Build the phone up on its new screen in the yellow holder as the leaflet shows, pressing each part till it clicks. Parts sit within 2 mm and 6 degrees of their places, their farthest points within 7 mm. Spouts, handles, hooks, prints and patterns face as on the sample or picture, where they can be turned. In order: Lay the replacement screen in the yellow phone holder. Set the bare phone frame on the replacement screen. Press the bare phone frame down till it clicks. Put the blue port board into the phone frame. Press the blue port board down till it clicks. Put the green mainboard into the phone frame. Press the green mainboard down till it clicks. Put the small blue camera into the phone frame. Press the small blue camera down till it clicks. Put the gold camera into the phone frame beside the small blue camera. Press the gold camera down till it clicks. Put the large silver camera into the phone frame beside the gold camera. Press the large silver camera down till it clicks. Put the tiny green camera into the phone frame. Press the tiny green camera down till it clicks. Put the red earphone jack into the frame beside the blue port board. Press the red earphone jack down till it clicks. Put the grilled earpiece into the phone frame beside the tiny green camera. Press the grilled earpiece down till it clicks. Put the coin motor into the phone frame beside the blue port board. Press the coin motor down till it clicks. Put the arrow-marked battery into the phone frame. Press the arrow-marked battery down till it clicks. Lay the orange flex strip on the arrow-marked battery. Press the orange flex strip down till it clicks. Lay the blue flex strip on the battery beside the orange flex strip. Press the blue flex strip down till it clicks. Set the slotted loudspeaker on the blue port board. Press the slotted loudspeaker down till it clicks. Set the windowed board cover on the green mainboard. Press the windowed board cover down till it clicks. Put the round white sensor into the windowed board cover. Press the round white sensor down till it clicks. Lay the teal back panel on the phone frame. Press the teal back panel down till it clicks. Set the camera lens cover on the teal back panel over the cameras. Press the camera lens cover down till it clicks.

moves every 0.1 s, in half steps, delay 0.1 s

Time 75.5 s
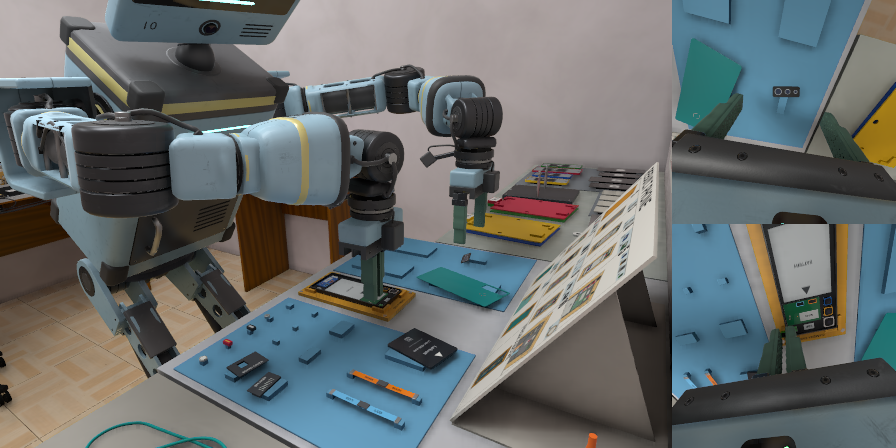C518 R509579398499600499557501582007e441519361 L558572445500600499557501582099e537506518

R509508504499502497500
R502502501
hold
hold
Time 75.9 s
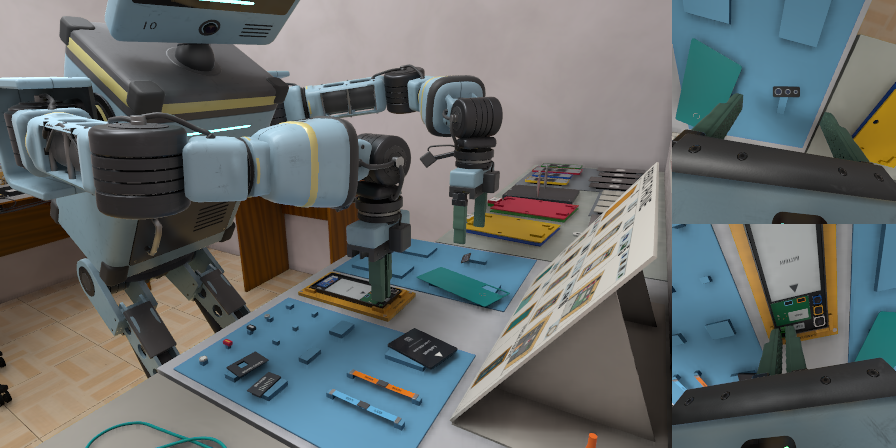C518 R510581399500600499558501582007e443520363 L557572445500600499557501582099e537506518

R501504498
R501510498502498501500
R501510498
R500508500500500500500
hold
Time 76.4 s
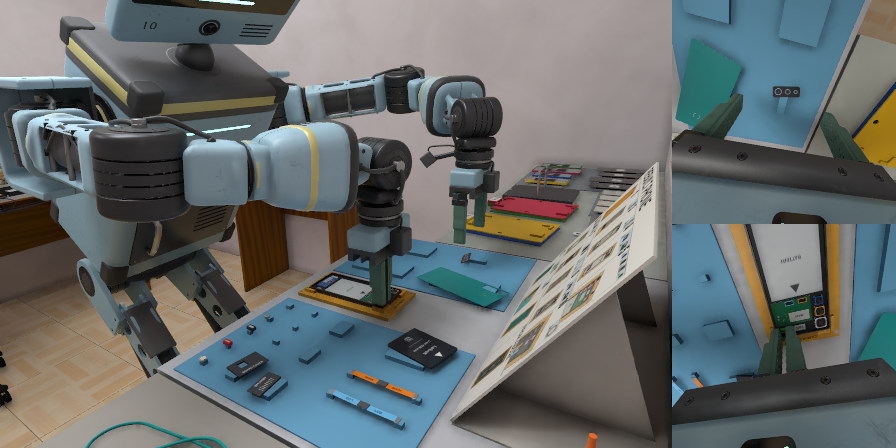C518 R511582398500600499557500582007e443521363 L557572445500600499557501582099e537506518

R500502500500500500505
hold
hold
hold
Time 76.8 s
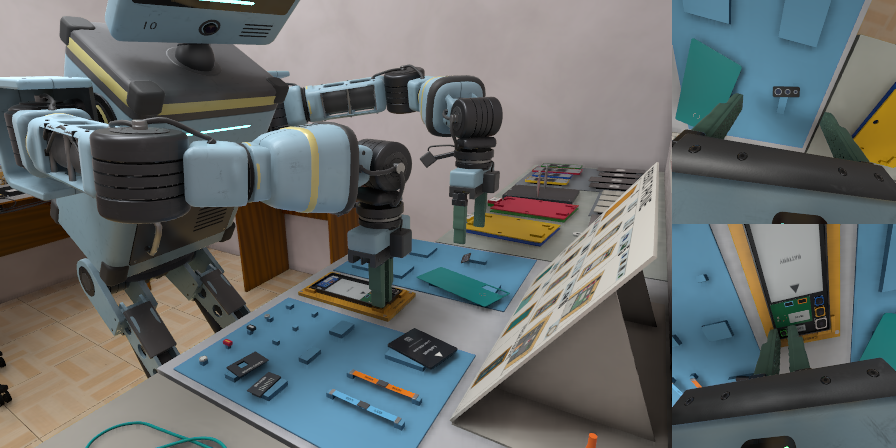C518 R511583398500600499557501582012e443521363 L557572445500600499557501582099e537506518

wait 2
R500496500
R499492502500500500488e502488501
R497494505
R496498509
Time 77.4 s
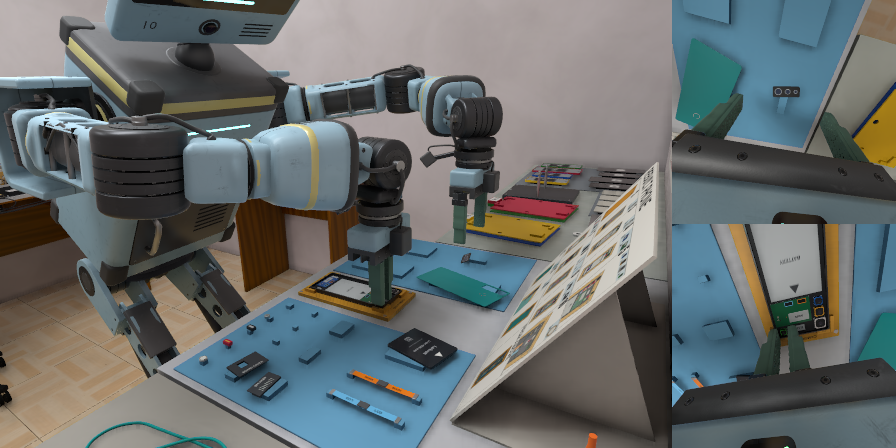C518 R510582399500600499557501582012e443519363 L557572445500600499557501582099e537506518

R495506506
R498508504
R500506500
R500502500
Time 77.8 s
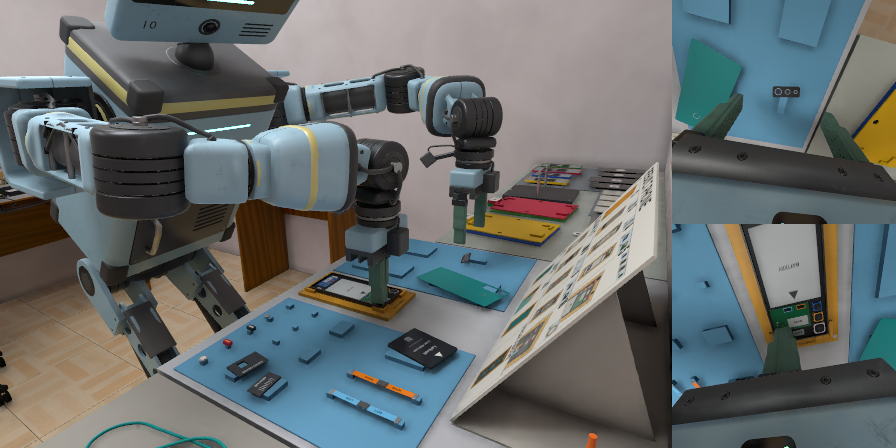C518 R510583400500600499557501582000e443520363 L557572445500600499557501582099e537506518

hold
hold
R498512499
R496522500
